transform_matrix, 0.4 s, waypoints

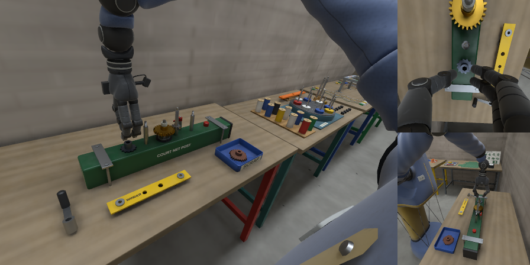R 676 11 154, 0 0 -100, -100 -2 0, 28, tips 0 -26 176, 15 25 178, -15 25 178. Camera 152 163 472, 65 -56 -51, -60 -80 11
matrix: 0.017 -1.000 -0.002 0.676 -1.000 -0.017 -0.003 0.011 0.003 0.002 -1.000 0.154; gripper: 0.028; thumb: 0.000 -0.026 0.176; index: 0.015 0.025 0.178; middle: -0.015 0.025 0.178

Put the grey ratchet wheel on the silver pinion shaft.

matrix: 0.016 -1.000 0.000 0.675 -1.000 -0.016 -0.001 0.010 0.001 0.000 -1.000 0.131; gripper: 0.029; thumb: 0.000 -0.025 0.176; middle: -0.015 0.024 0.177
